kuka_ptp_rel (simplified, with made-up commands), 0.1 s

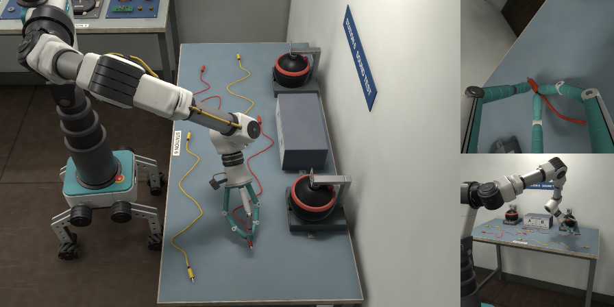R joints -50 133 15 87 -108 63 122, 560 -624 40, 13 -69 -71, -13 70 -70, 10, tips 0 -18 200, 8 4 198, -6 4 198. Torso joints 292. Base. Camera 443 -1214 1128, 7 63 -77, 99 -11 0

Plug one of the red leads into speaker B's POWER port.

PTP_REL {A1 2.17, A2 -0.76, A3 -1.12, A4 2.32, A5 -2.20, A6 -1.29, A7 -1.25}
GRIP(0.0)
